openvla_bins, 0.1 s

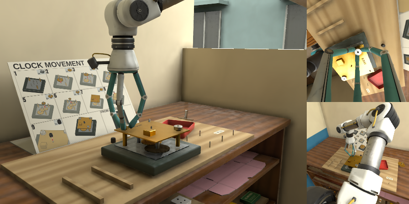R -79 62 795, 0 98 19, 10 -19 98, 20, tips 0 -16 199, 13 10 200, -15 6 199. Base. Camera 320, 0 -98 -20

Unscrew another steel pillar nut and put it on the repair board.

128 128 128 128 88 120 7 128 128 128 128 128 128 128 128 128 128 128 128
